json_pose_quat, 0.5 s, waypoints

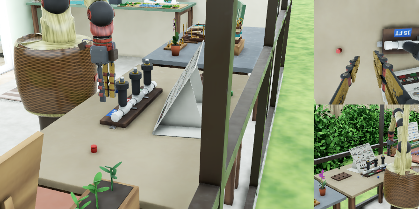R 377 -558 163, 0 1 -100, 27 96 1, 36. Base. Camera 666 -1770 633, -8 92 -38, 100 9 -1
{"arm": {"position": [0.377, -0.558, 0.163], "rotation": [0.003, -0.135, -0.991, -0.005], "gripper": 0.036}, "base": [0.000, 0.000, 0.000]}

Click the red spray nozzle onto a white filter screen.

{"arm": {"position": [0.359, -0.651, 0.091], "rotation": [0.001, -0.135, -0.991, 0.001]}}
